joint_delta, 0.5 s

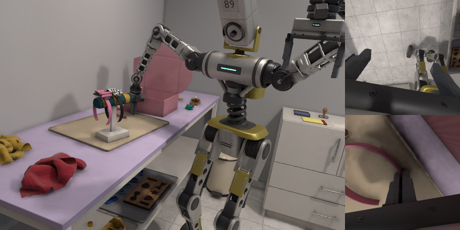R joints 7 117 -82 102 -41 17 55, 125 -600 21, 6 -5 -100, -97 21 -7, 3. L joints -15 131 31 80 128 -105 12, 392 396 442, 0 0 -100, 0 -100 0, 110. Torso joints 419. Base. Camera 1151 605 498, -72 -63 -29, -67 74 9

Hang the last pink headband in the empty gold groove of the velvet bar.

R516551498546499488487497 L500499500500500500500500 B500500500
